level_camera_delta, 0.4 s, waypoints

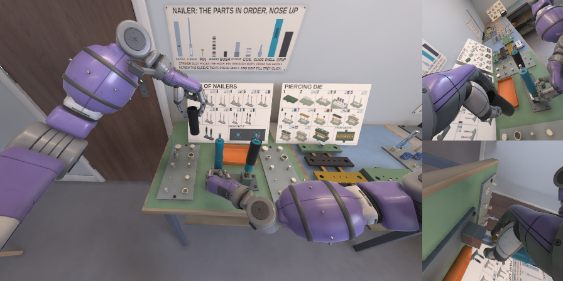R 25 441 312, 2 34 94, -100 0 2, 18, tips 15 24 124, 15 70 125, 7 43 73, -10 40 66. L -61 238 398, 5 100 1, -97 6 -23, 28, tips 15 -25 125, 24 -68 125, 6 -68 125, -10 -43 56. Base. Head 10 42. Camera 1295, 0 67 74, 100 0 0

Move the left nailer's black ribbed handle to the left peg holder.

R500500500500500500499t500500500i500500500m500500500r500500500 L411615585500500500485t501483496i499507498m500509497r500500500 B500500500
